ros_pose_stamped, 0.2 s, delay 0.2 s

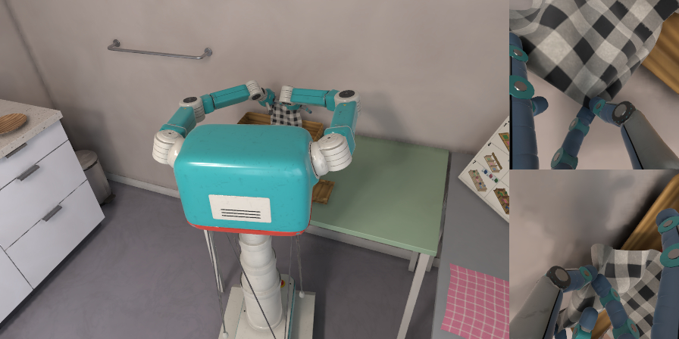R 675 -96 166, 76 -7 -64, -54 46 -70, 0, tips 0 -5 122, 75 0 122, 0 5 121, -76 0 122. L 701 16 167, 71 -29 -65, -58 30 -76, 0, tips 0 2 123, 83 0 119, 0 -6 124, -75 0 122. Base. Camera -952 -270 1095, 76 19 -62, 18 -98 -9
right_pose: {position: {x: 0.6745, y: -0.0963, z: 0.1663}, orientation: {x: -0.456, y: 0.782, z: -0.247, w: 0.345}}
right_gripper: {position: 0.0000}
right_thumb: {thumb_x: 0.0000, thumb_y: -0.0052, thumb_z: 0.1224}
right_index: {index_x: 0.0755, index_y: 0.0000, index_z: 0.1218}
right_middle: {middle_x: 0.0000, middle_y: 0.0052, middle_z: 0.1213}
right_ring: {ring_x: -0.0756, ring_y: 0.0000, ring_z: 0.1218}
left_pose: {position: {x: 0.7005, y: 0.0163, z: 0.1674}, orientation: {x: -0.485, y: 0.767, z: -0.342, w: 0.245}}
left_gripper: {position: 0.0000}
left_thumb: {thumb_x: 0.0000, thumb_y: 0.0024, thumb_z: 0.1234}
left_index: {index_x: 0.0831, index_y: 0.0000, index_z: 0.1188}
left_middle: {middle_x: 0.0000, middle_y: -0.0063, middle_z: 0.1243}
left_ring: {ring_x: -0.0752, ring_y: 0.0000, ring_z: 0.1217}
base: {forward: 0.0000, left: 0.0000, turn_left: 0.000}

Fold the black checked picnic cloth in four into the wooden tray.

right_pose: {position: {x: 0.6528, y: -0.0895, z: 0.1578}, orientation: {x: -0.459, y: 0.790, z: -0.235, w: 0.332}}
right_thumb: {thumb_x: 0.0000, thumb_y: 0.0135, thumb_z: 0.1092}
right_index: {index_x: 0.0757, index_y: 0.0000, index_z: 0.1216}
right_middle: {middle_x: 0.0000, middle_y: -0.0189, middle_z: 0.1027}
right_ring: {ring_x: -0.0757, ring_y: 0.0000, ring_z: 0.1216}
left_pose: {position: {x: 0.6777, y: 0.0227, z: 0.1588}, orientation: {x: -0.487, y: 0.771, z: -0.334, w: 0.237}}
left_thumb: {thumb_x: 0.0000, thumb_y: -0.0189, thumb_z: 0.1073}
left_index: {index_x: 0.0851, index_y: 0.0000, index_z: 0.1172}
left_middle: {middle_x: 0.0000, middle_y: 0.0244, middle_z: 0.0991}
left_ring: {ring_x: -0.0756, ring_y: 0.0000, ring_z: 0.1219}
